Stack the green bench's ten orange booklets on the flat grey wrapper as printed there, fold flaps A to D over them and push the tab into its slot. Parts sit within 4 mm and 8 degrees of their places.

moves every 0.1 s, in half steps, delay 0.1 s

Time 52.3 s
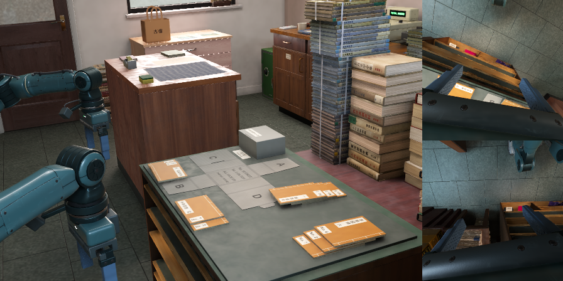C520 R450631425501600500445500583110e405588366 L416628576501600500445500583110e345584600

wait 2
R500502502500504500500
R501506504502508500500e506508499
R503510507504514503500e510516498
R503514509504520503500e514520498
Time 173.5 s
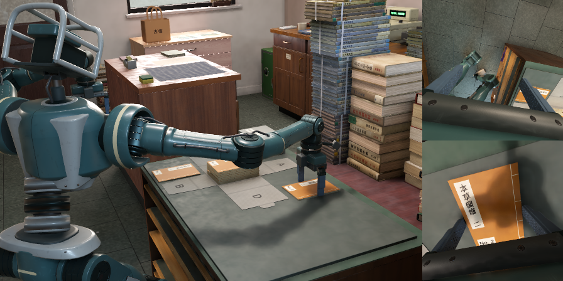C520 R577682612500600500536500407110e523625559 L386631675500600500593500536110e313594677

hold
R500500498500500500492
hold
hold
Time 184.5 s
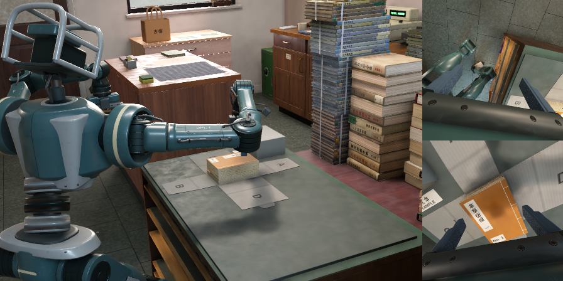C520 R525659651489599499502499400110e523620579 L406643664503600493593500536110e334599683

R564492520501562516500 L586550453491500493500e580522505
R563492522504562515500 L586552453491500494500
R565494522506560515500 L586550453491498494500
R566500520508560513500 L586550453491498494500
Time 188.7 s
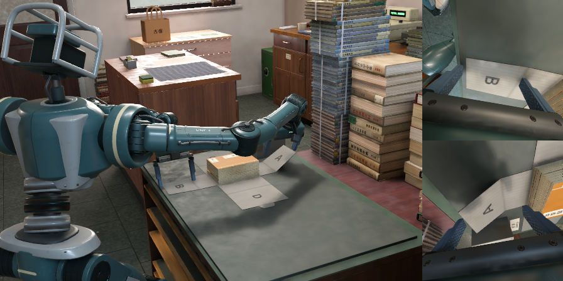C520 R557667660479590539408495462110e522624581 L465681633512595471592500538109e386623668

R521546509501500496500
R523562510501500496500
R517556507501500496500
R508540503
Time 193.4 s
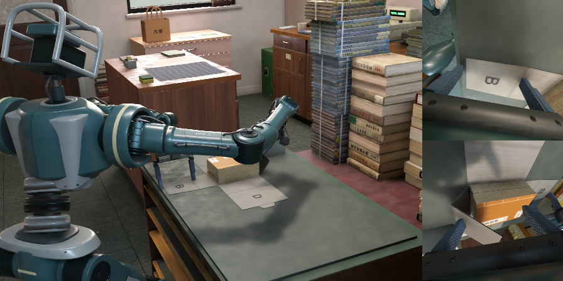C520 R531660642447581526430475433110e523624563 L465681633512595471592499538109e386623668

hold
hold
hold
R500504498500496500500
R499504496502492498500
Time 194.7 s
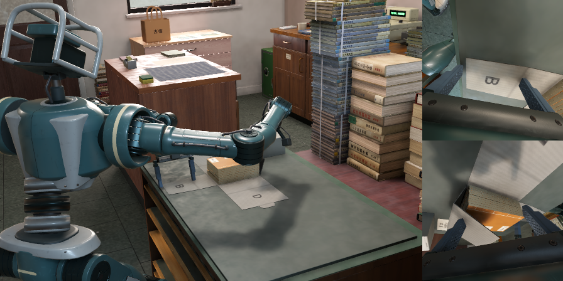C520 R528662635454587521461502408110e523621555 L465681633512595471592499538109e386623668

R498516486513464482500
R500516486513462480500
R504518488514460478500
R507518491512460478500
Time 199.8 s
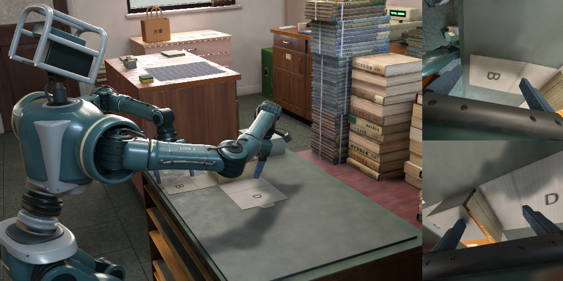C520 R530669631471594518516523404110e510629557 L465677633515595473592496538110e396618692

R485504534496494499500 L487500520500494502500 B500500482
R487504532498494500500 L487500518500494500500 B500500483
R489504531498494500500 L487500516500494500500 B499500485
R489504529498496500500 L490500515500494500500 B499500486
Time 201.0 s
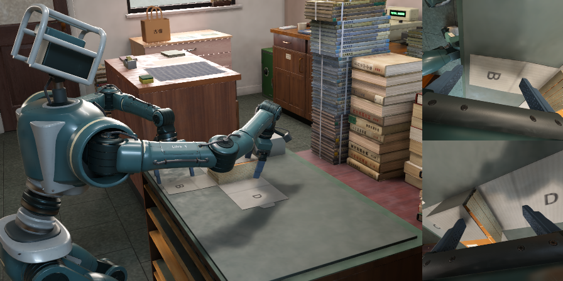C520 R530669631472594517516522404110e505627559 L465677633515595473593496538110e399618696

L500502502
hold
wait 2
R498498500500500500500 L504506501
R496496499 L506512501500500502500
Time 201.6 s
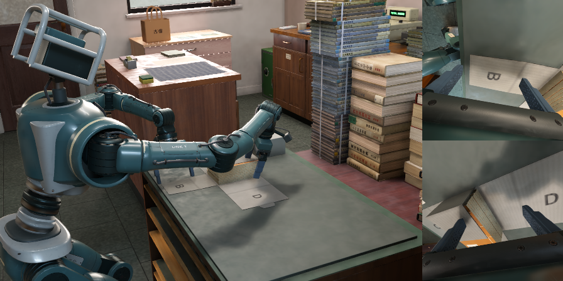C520 R530669631472594517516522404110e505627559 L465677633515595473593496538110e399618696

R496502499 L506516501
R498510500 L504516501500500502500
R500514500 L502514500
R500516500 L504510501
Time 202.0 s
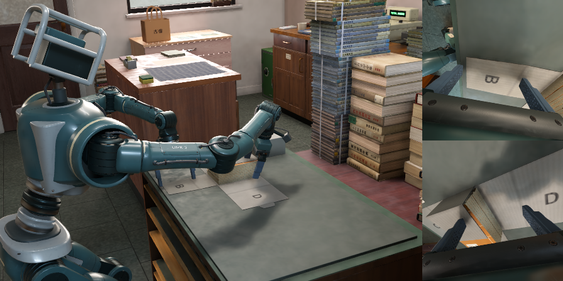C520 R529669631472594518516523404110e505627558 L466681633514595472593498538110e400620695

L508506503
L511504506
L511504506
hold
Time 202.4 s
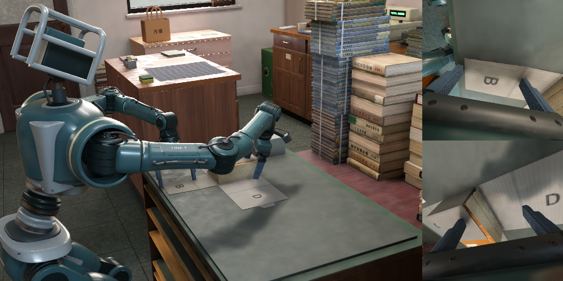C520 R529669631472594519516524404110e505628558 L467681633514595473593497538110e400620695

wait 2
L506502503
L506504503
hold
L506498503
L506486503
L508472503
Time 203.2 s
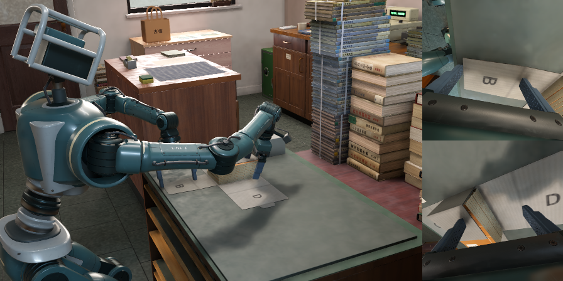C520 R529669631472594519516525404110e505628558 L467680633513595472593498538110e401620695

L509460506
L515450506501498494500
L521446509503498492500
L523454510503500492500
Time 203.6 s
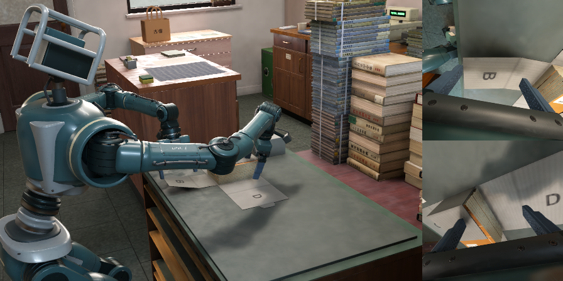C520 R529669631472594519516525404110e505628558 L468670634515595473592496538110e401615695

L517472509
L504496503e498492502
L490518496500498500500e495500503
L481542493497498504500e493518503
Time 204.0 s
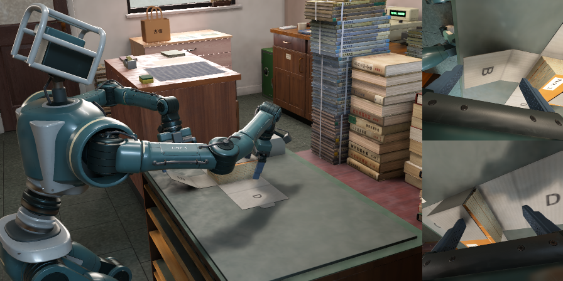C520 R529669631472594519516525404110e505627558 L469668634516595474592495538110e401614695

L479560491497500506500e496532501
L486554496e498526500
L494538497e500518498
L500520500e500506500
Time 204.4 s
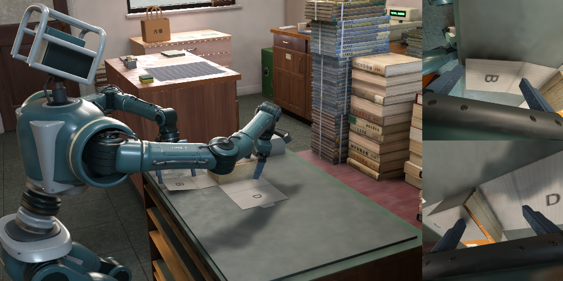C520 R529669631472594519516525404110e505627558 L466679633514595473592497538110e400619695

hold
hold
hold
L504502503
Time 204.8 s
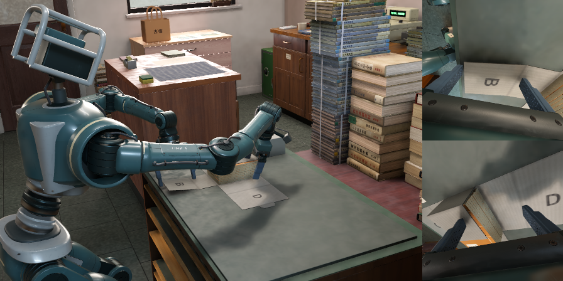C520 R529669631472594520516525404110e505628558 L466680633514595473592497538110e400619695

L506504503
L508504503
L508500503
L508490503
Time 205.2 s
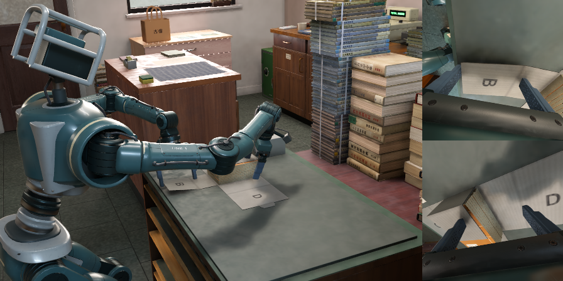C520 R529669631472594519516525404110e505628558 L467680634514595473592498538110e401619695

L508476503
L513460506500500500500
L521448509
L534438515500500502500
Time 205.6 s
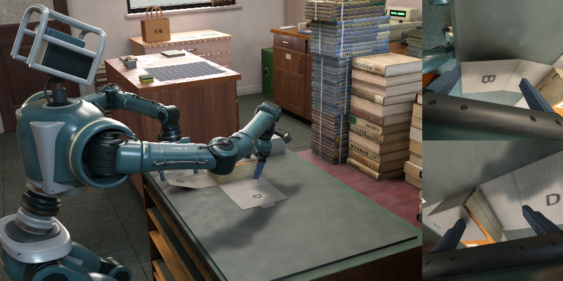C520 R529669631472594519516525404110e505628558 L469672634513595472593498538110e401616694

L546434519497500506500
L561440526497500506500
L570452529500500502500
L562476530506500485500e518482487
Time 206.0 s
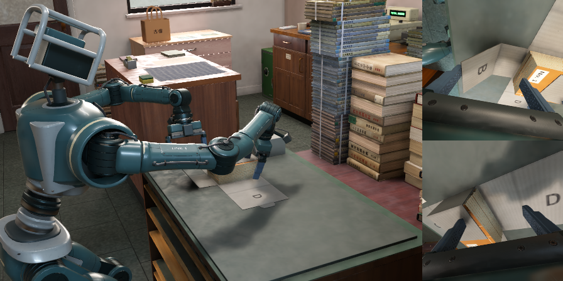C520 R529669631472594519516525404110e505628558 L481659639510595471593502538110e409611690

L548498528512500465500e489490508
L529522523511500457500
L512534514507500459500
L503532507503502468500
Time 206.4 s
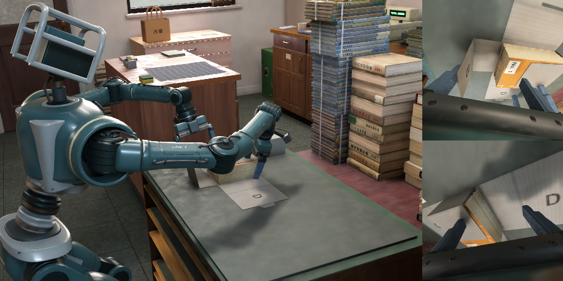C520 R529669631472594519516525404110e505627558 L487662644535591478590475537110e403612693

L503516505501502478500
L507500505500498488500
L511486510497496493500
L522472514495492493500
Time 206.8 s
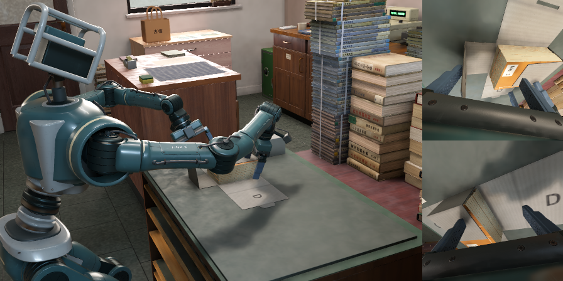C520 R529669631472594520516525404110e505627558 L488663645545586478586465537110e399615696

L531464521493486493500
L536470528490478498500
L535480532486472502500
L534488532483470503500
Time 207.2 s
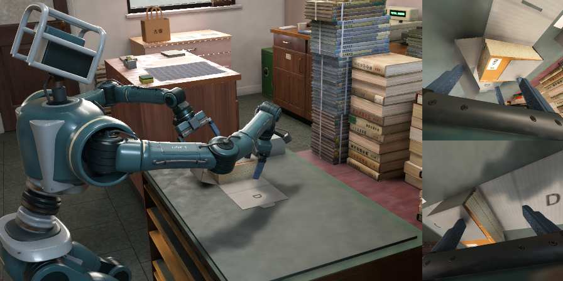C520 R529669631472594520516525404110e505627558 L495656650550584478578467552110e400614695

L528494527485472504500
L521498520490480502500
L514500512494488501500e504496499
L507502507e504496499
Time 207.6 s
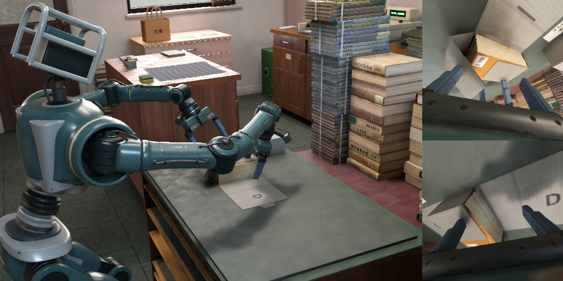C520 R529669631472594520516525404110e505627558 L500655655552583479570473567110e401614694

L504502503500498500500e500496498
hold
hold
hold
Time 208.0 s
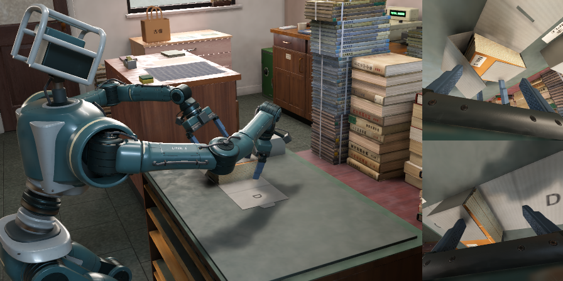C520 R529669631472594520516525404110e505628558 L500655655552583479569473567110e402613694

hold
L502504500
hold
hold
hold
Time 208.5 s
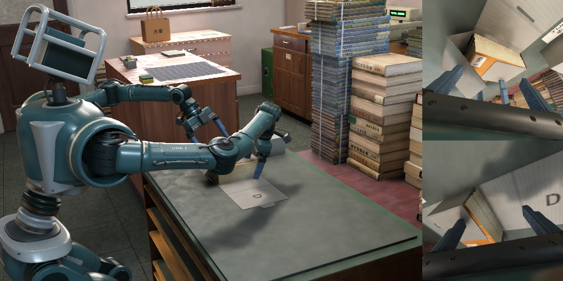C520 R529669631472594520516525404110e505628558 L500655655552583479569473567110e402613694

L503504505498496502500
L507504507495492503500
L510504512491486505500
L514504516489480508500
L517506521484474510500
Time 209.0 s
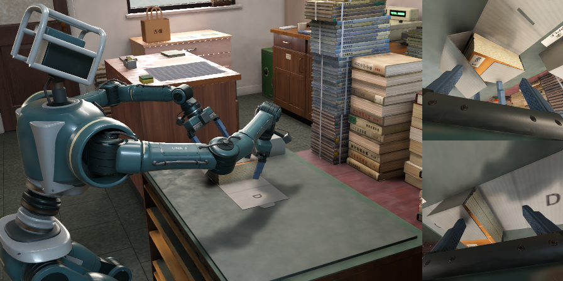C520 R529669631472594520516525404110e505628558 L501656656551583479565479573110e403614693

L518510525484468512500
L516514525484466514500
L513514522483468516500
L511516520483468516500
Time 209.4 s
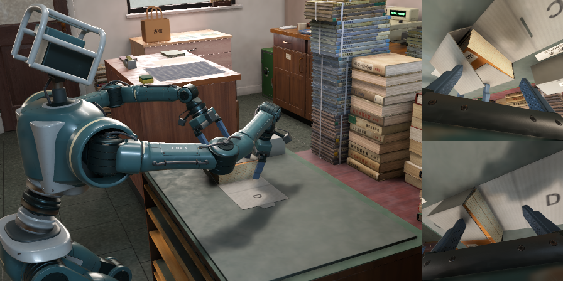C520 R529669631472594520516525404110e505628558 L504658661548586480547494588110e406615692

L509518518485466518500
L507522517485464520500
L506522515487462520500e518494487
L502524514486460522500e516492486
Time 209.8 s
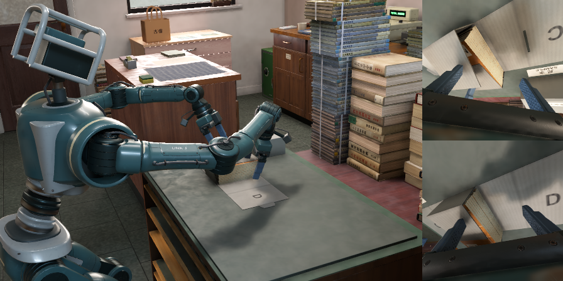C520 R529669631472594520516525404110e505628558 L506661665541589481523511597110e410615689

L498522512488462522500
L494524509491464521500
L491524505493470519500
L493518503496480514500
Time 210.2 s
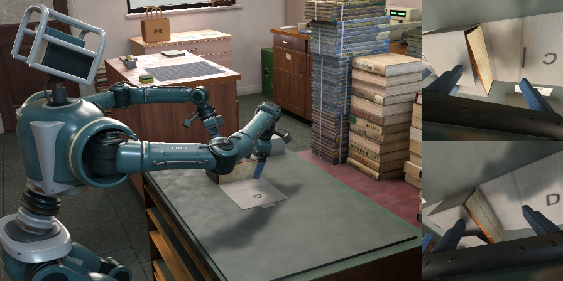C520 R529669631472594520516525404110e505628558 L505666667532593483493520598110e414615686

L496514501497488508500
hold
hold
hold
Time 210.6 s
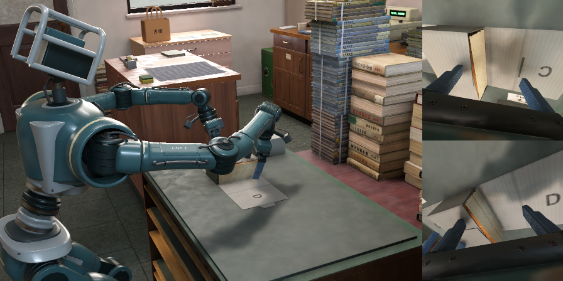C520 R529669631472594520516525404110e505628558 L504667667528594483484523596110e414615686

L504502503
L506500503
L506504503
L506510503
L504516503
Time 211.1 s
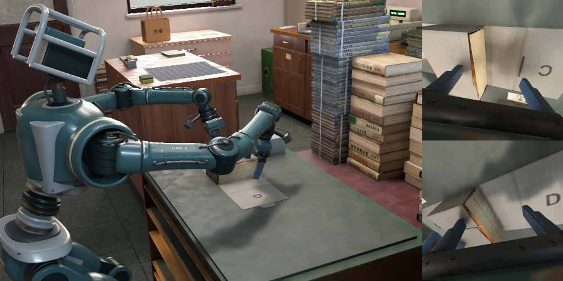C520 R529669631472594520516525404110e505628558 L505667667528594483484522596110e415615685

L504520503
R500506498 L502520502
R500498500
R502490498498498498500
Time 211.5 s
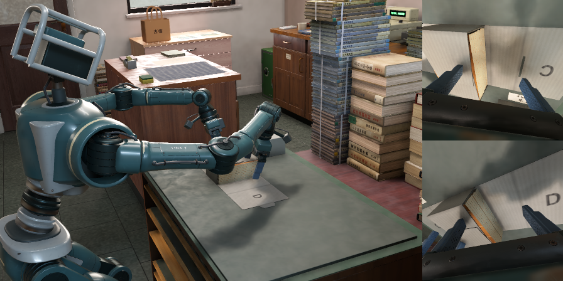C520 R530669631472594519516524404110e505627559 L505668667529594481485524596110e414616685

R500486498505496495500
R489494492516492488500
R476508486523488483500
R471512481527486482500
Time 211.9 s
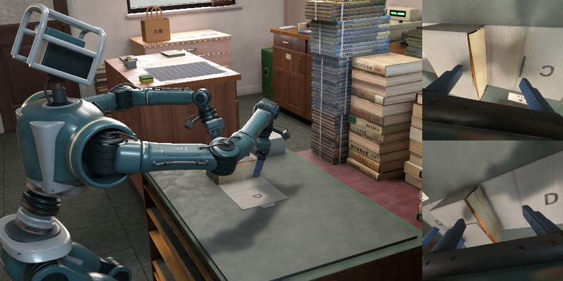C520 R528668630477594525522529407110e507630549 L505668667529594481485524596110e414616685

R470512483527484484500
R478516488520488491500
R489522494511494496500
R496522497504498499500
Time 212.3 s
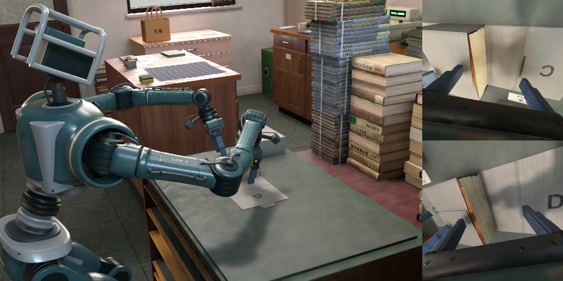C520 R522670627484591538533541415110e507636536 L505668667529594481485524596110e414616685

R500520500
R500516500 L500508502
L499496504
L494476511508498501500
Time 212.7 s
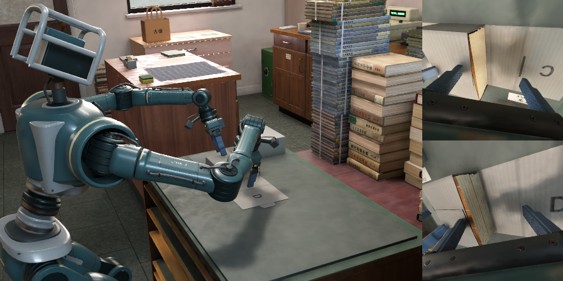C520 R522672627484590541534544417110e506637535 L505668667529594482484524596110e414616685

L482462524510494500500
L462472547514486498500e459466532
L445496566516480501500
L442526570516480501500
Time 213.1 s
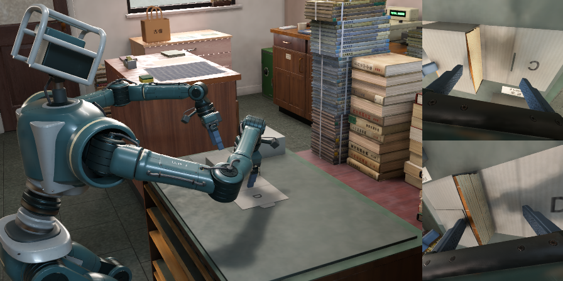C520 R522672627484590541534545417110e506637535 L499662675530595492477515596110e406610691

L450552561514482500500
L458564548512484500500
L467558539510488500500
L480542527506492501500
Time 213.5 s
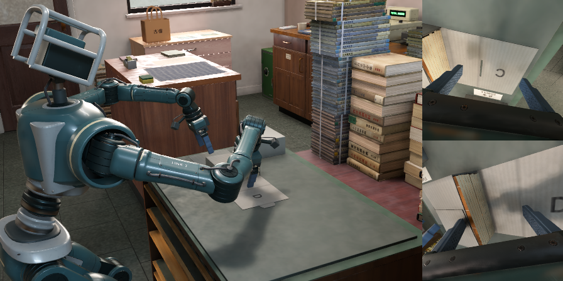C520 R522672627484590541534544417110e506637535 L489672687531595505465506593110e397614696

L487528516
L495512507502498500500
hold
hold
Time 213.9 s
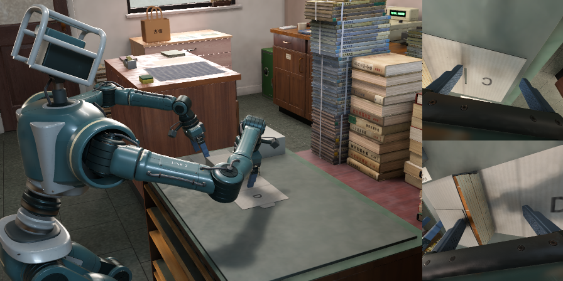C520 R522672627484590541534544417110e506637535 L486677690530595509462504592110e396615697

L500502500
hold
L502508500
L502514498
L500518498502500502500
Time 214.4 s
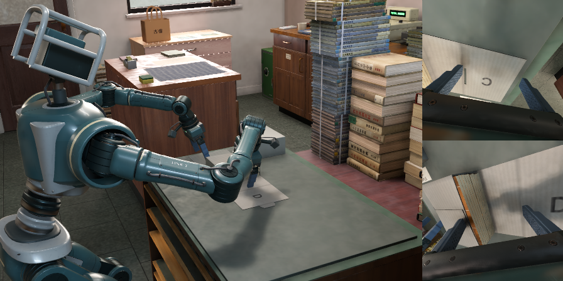C520 R522672627484590541534544417110e506637535 L486678690530595509462503592110e396616697

L500518498
L500516500e502498498
L502512498
L503510494
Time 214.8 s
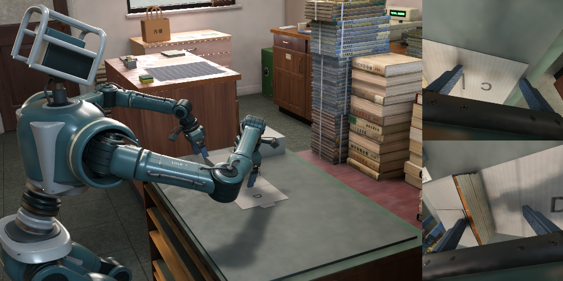C520 R522672627484590541534544417110e506636535 L486681690529595510462502592110e397615696

L506510491
hold
hold
R500514500 L504506490
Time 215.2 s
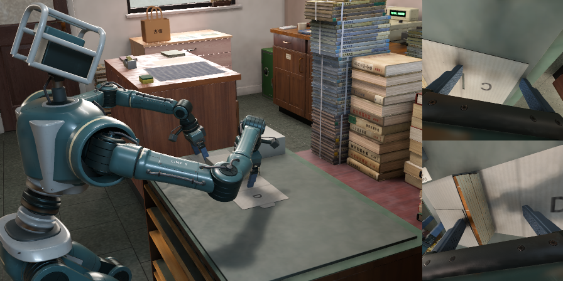C520 R522672627484590541534544417110e506637535 L486681690529595511461501592110e398615696

L506504491
hold
L503506494
L503500494
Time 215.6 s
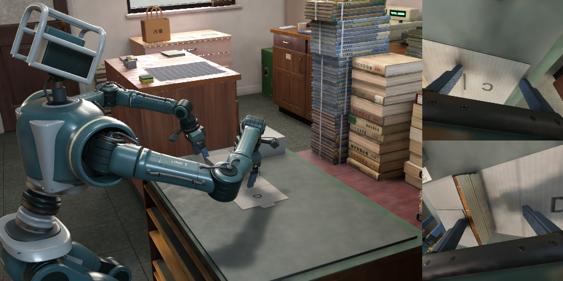C520 R522672627484590541534544417110e506637535 L487681689529595510462501592110e398615696

L503492494
L503480496
L505470495
L505462493498500498500
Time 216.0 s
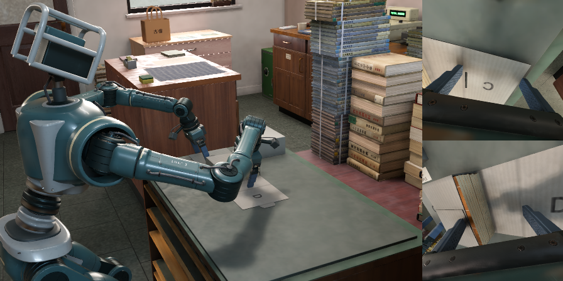C520 R522672627484590541534545417110e506637535 L487677688529595510462502592110e398614696

L506456489496500497500
L508452485494502497500
L509454481494502497500
L509464481494502497500
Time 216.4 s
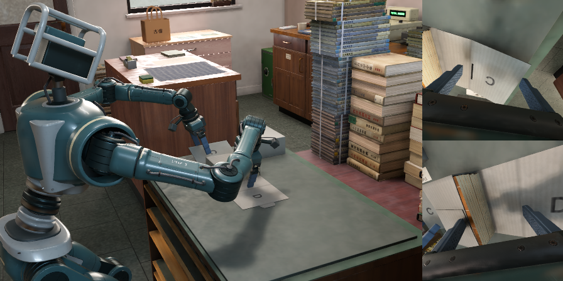C520 R522672627484590541534544417110e506637535 L487667687530595508461504592110e397610696

L508478485
L505496493
L501512504
L496530514502500500500e498506502
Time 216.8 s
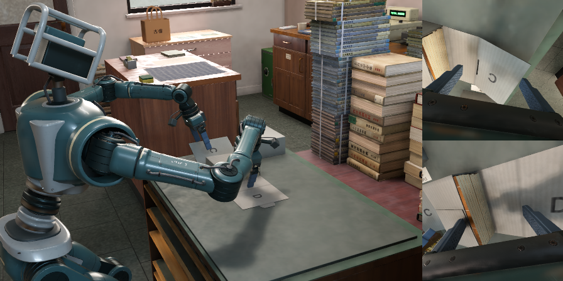C520 R522672627484590541534544417110e506637535 L488666686530595507462505592110e397610696

L493544521504500501500e493508503
L493552517504500501500
L496552514
L499542508
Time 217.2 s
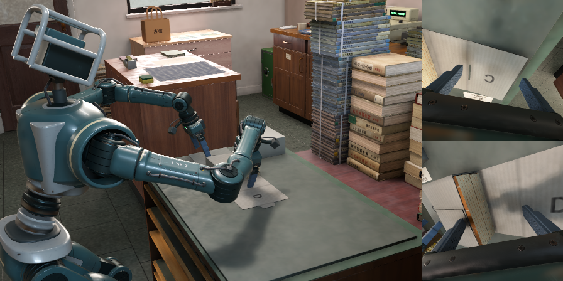C520 R522672627484590541534545417110e506637535 L486676689530595510462503592110e397613697

L499526504
L500512500
L500506500500500502500
hold
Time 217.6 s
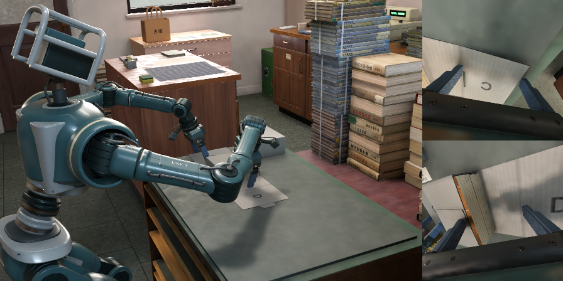C520 R522672627484590541534544417110e506637535 L486679690529595510462503592110e397615697

hold
L502504498
L503508496
L503506494
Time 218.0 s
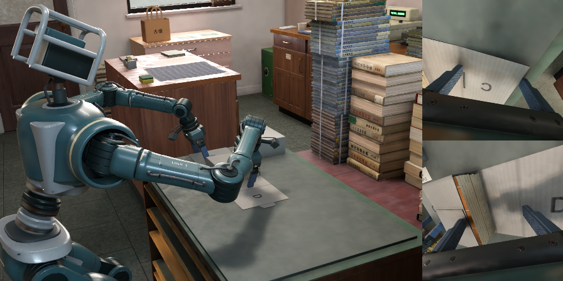C520 R522672627484590541534544417110e506637535 L486680689529595510462502592110e397616696

L505500493
L505490495
L503478496
L503466492
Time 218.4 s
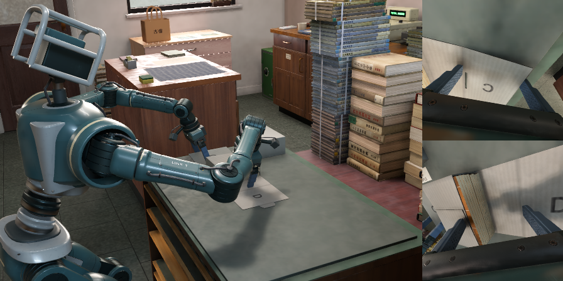C520 R522672627484590541534544417110e506637535 L487678688529595510461502592110e398615696

L506458491
L509448483
L512440476502502500500
L518434462504502501500e523460485
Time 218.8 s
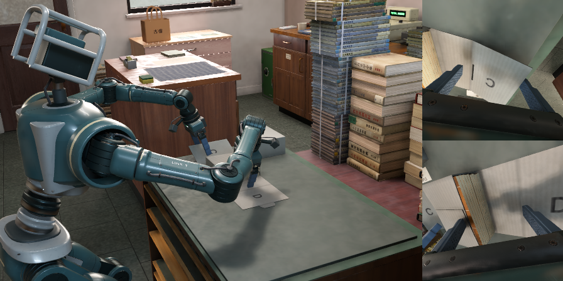C520 R522672627484590541534544417110e506637535 L488667685529595510461501592110e399610695

L524436449506500501500e534456477
L528444436506500501500
L529458430500502500500
L520484438483502493500
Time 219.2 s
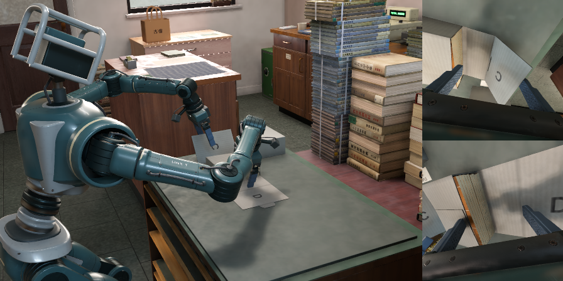C520 R522672627484590541534544417110e506637535 L493655673528595513462498592110e407602690

L507510453466500485500
L497534467461498478500
L495542479465498476500
L496536487475498480500
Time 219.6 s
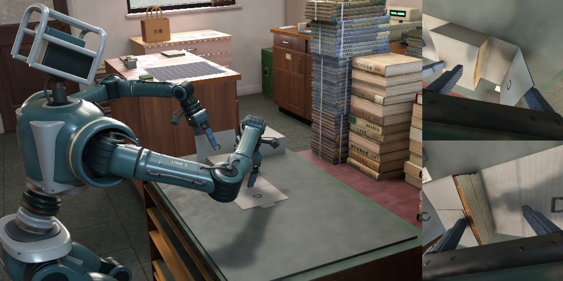C520 R522672627484590541534544417110e506637535 L493660665541591491463526589110e400611695

L497522491484498487500
L501500492491500493500e487504508
L504482486497504493500e498492502
L509466471497508491500e502486498
